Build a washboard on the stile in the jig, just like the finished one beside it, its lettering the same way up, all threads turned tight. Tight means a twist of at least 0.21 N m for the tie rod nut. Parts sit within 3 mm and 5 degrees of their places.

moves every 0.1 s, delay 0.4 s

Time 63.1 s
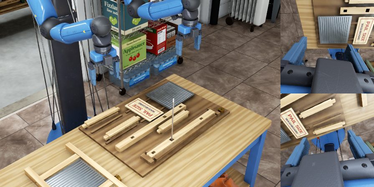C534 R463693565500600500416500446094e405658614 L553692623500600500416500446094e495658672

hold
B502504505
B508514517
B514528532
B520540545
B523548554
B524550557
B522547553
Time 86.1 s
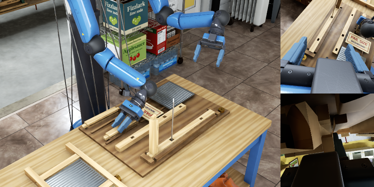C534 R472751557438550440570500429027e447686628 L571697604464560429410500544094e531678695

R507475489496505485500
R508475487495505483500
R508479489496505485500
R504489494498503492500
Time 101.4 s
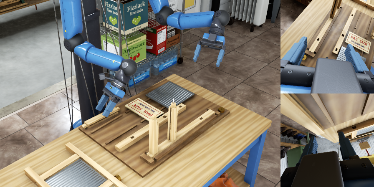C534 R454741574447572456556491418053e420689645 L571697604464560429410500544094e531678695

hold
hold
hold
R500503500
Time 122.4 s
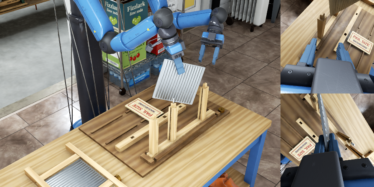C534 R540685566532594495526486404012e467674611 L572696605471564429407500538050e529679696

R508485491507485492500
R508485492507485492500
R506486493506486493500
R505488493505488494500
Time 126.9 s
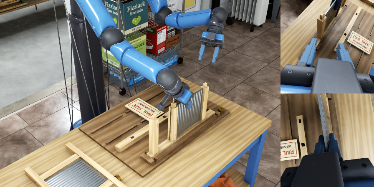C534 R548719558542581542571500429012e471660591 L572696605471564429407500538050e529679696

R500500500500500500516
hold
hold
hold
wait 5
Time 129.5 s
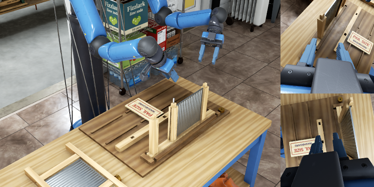C534 R533696573545581538570494429028e456677606 L572696605471564429407500538050e529679696

B499494500
B496483499
B493471498
B491462497
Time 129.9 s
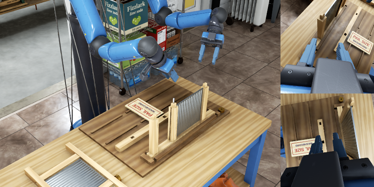C534 R533696573545581538570495429028e456677606 L572696605471564429407500538050e529679696

B490457497
B490454497
B490456497
B491461498
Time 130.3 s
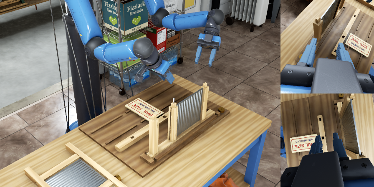C534 R526696569544581538570495429028e451677602 L566696600470564429408499538050e524679691

B492468498
B495478499
B498489499
hold
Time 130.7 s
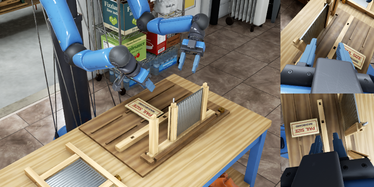C534 R506696554546580538569495428028e433677590 L546696586470564430408500539050e507679678

hold
hold
hold
hold
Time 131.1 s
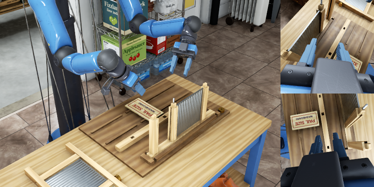C534 R498696549546580538569494428028e424677584 L538696580470564430408500539050e498679672

hold
hold
hold
hold
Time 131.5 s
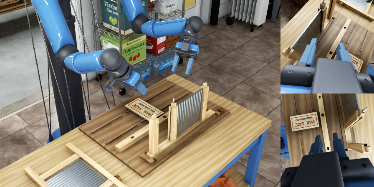C534 R500696550545581538569495428028e424677584 L540696581469564429408500539050e498679672

L500501501
R499500502498502499500 L497506501501501499500
R499500504496504497500 L493512500503503498460
R498501507494506494500 L488524501506505496460
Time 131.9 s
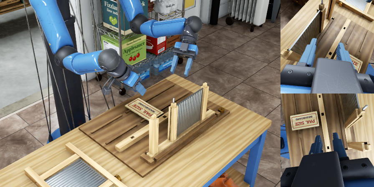C534 R499696549545581538569495428028e424677584 L539696581470564430408500539050e498679672

R498501509491508492500 L485535502509507494460
R498501511489510492500 L482541503510509493460
R498501512489511491500 L481544504510509493471
R498501512488511491500 L481546504511509492500
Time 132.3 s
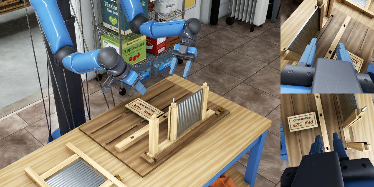C534 R500696551550581532566489426028e422678586 L538700581469567433409500542050e497679672

R497500512488511491496 L481545503511510492500
R496501514488510491500 L481544503511510492500
R496502515487509491500 L481544503511509493500
R495502517486509492500 L483540503510508493500
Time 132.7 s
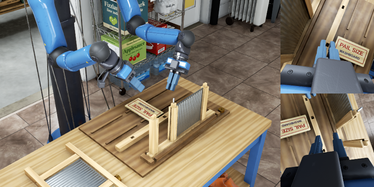C534 R499697556563577510551469420028e412685599 L530719582469579448416502554003e494680670

R494502519486508492500 L486534503508507494500
R494503521485507492500 L490524502505505496500
R493504523484506493500 L495513501503503497500
R492506526484504494500 L498505500
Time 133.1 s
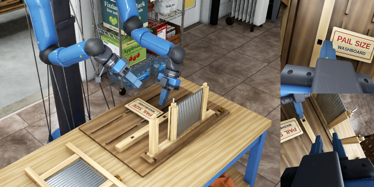C534 R497697562572567485533447422024e399689614 L521740584472590467425501566000e490680667

R491509529484501494500 L499501500
R490513533483498494500
R490516536483495495500
R491521538485492496500
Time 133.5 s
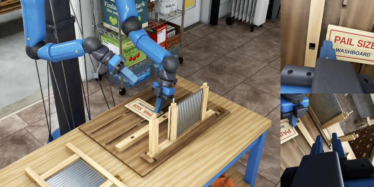C534 R494699572576553463519427434024e381688625 L518749584475594476430500572000e489679664

R491526537487489497500
R491532535490487497500
R492537533492487498500
R494541529494488498500
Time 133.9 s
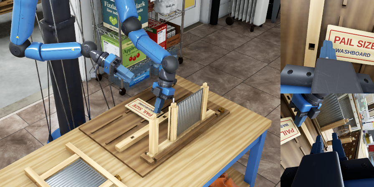C534 R490705587582536456515412456024e363683623 L517749584475594476430500571000e489679664

R495543524496489499500
R496543518498491499500
R498539514499493499500
R499528509499496500500
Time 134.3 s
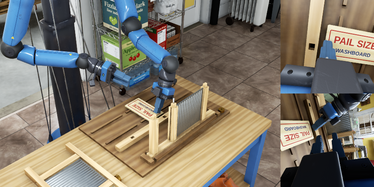C534 R486721603591527467518406473024e357681616 L517749584475594476430500571000e489679664

R499516505499498500500
R499507502500499500500
hold
hold
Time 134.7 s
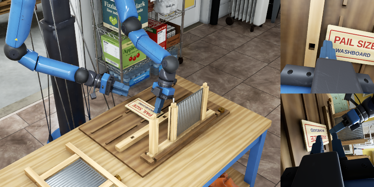C534 R484739610594525478520404478024e361682614 L517749584475594476430500571000e489679664

hold
hold
L500502500
R500500500 L500504499501500500500
L500507499
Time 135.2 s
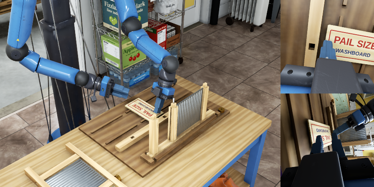C534 R484742611595525479521404479024e363683614 L517749584475594475430500571000e489679664

L500509499
L500509500
L500506500
L500504501
L499503501
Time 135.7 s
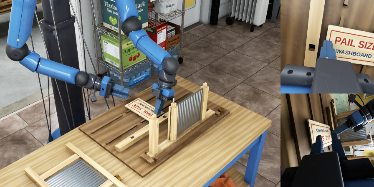C534 R484742611595525479521404479024e363683614 L517751584475594476430500571000e489679663

hold
hold
R502501499
R506502498
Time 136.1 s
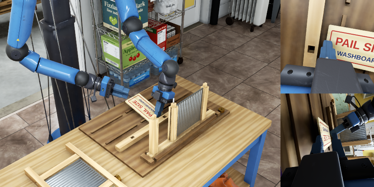C534 R484742611595525479521404479024e363683614 L518754584475594476430500571000e490678662

R511504497
R515506496
R517506496
R518505496
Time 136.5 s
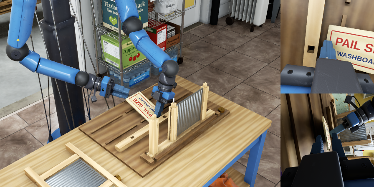C534 R485742611595525479520404479024e363683614 L518754584476594476430500571000e490678662

R517504496500499500500
R515504497
R510503498
R506501499
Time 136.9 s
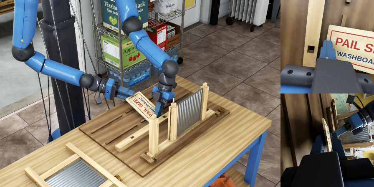C534 R491744610595525479520404479024e369685616 L518754584476594476430500571000e490678662

R502501499
hold
hold
R500499500500500500476
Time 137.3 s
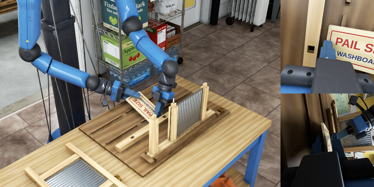C534 R497746608595525480520404479024e375687618 L518754584476594476430500571000e490678662

hold
hold
hold
hold
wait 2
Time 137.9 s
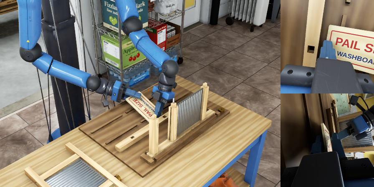C534 R498746608595525480521404479024e376687618 L518754584476594476430500571000e490678662

hold
hold
hold
L499496500
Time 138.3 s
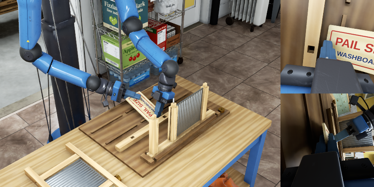C534 R498746608595525480521404479008e376687618 L518754584476594476430500571000e490678662

R500498500 L499490501
R500494500 L500479500
R500487501 L500470500
R499479501 L500467500
R499474501 L500468500
R500477500 L500476500
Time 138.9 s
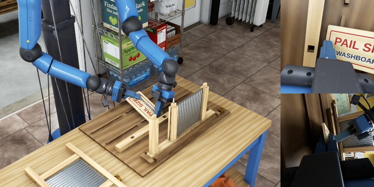C534 R498746608595525480521404479008e376687618 L517752584476594476430500571000e489679663

R500485500 L500486500
R501493500 L500494500
hold
hold
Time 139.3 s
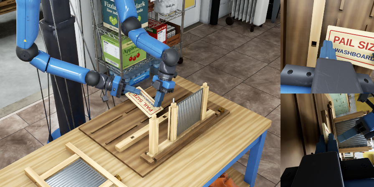C534 R498738608595525480521404479008e371686618 L517738584476594476430500571000e488680665

hold
R502495496499503499500 L502495501499498501500
R505489490499506498500 L506488502497496502540
R510481483500510496500 L510479503494492503540
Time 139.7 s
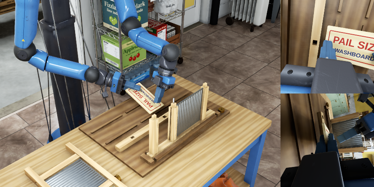C534 R498734608595525480521404479008e370686618 L517734584476594476430500571000e488680665

R513474477500514495500 L514472504491489504540
R513471474500517495500 L517468506490487506540
R511471473501518495500 L518466506489487506530
R510471472502518496500 L518464506489487506500
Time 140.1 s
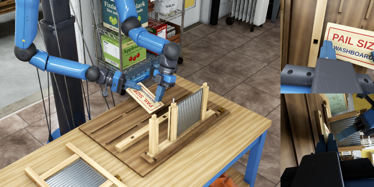C534 R499732606594523476518404479008e371686617 L519732584475593474428500569000e488680666

R507472472503518497500 L518464506489486506500
R505472472503518498500 L519465505489486506500
R504473473504518499500 L519465505490487506500
R503475473506517500500 L518467506491488505500
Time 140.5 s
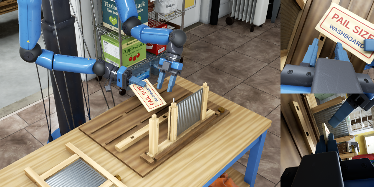C534 R505719595587517454505403475008e377687617 L526718587475586455416504554049e489682672

R502476474508516501500 L516471505491489505500
R501477474509516502500 L511479503493492504500
R501478475510515503500 L506488502496495502500
R501479476512513504500 L503495501
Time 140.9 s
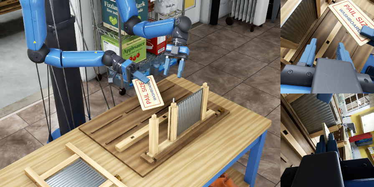C534 R507707582572518432495405470008e386688618 L534702589479575437406502535050e490683677

R501479477513511504500
R501481477514509505500
R501483478515507506500
R502483480516504506500
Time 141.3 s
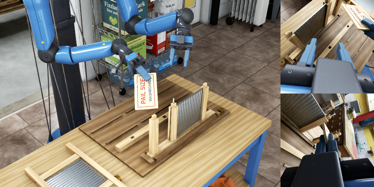C534 R508697570553530421489410459008e397689618 L539692591484567427402500522050e491683679

R503484481517502505500
R504486482517499505500
R505487484517497505500
R505488485516496505500
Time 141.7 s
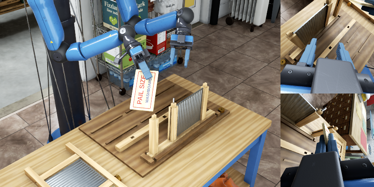C534 R508689560539551423489420441008e412687616 L540692591484566427402500522050e491683679

R505489485516494504500
R506489486516492503500
R506489488515490503500
R507491489514489502500
